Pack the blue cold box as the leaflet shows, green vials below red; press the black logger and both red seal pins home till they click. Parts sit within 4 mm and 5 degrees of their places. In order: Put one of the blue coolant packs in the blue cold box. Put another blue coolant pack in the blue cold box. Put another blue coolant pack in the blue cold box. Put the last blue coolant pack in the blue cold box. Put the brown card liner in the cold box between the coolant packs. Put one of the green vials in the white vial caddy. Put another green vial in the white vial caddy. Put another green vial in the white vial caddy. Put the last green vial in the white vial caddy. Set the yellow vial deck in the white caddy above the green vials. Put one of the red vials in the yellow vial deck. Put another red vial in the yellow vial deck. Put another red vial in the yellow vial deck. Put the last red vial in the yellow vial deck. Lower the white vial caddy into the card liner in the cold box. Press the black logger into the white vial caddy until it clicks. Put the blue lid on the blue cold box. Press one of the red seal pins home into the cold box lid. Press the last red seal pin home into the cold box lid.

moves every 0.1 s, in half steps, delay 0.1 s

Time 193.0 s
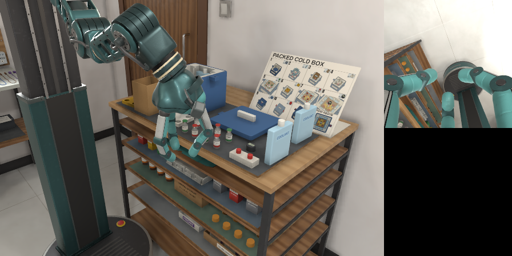C526 R495578381500600500401500514034t500474652i522513653m478513652e444532439

B500500470
R502500501 B500500477
B500500484
R504500501 B500500492
B503500498
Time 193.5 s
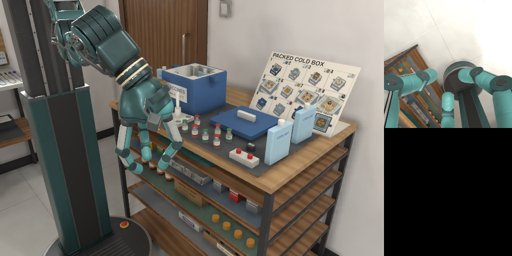C526 R483578372500600500403500523034t500474652i522513653m478513652e436532434

B509500500
B519500501
B529500501
B539500501
B547500500
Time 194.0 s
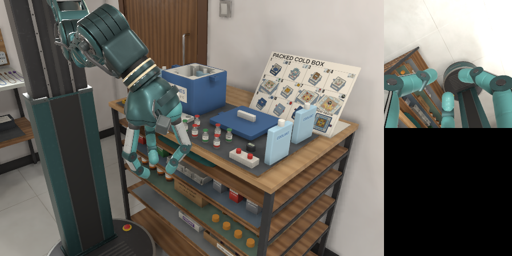C526 R487577368500600500403500523034t500474652i522513653m478513652e441532428

R504504495 B554500500
B560500500
B564500500
B568500500
B570500500
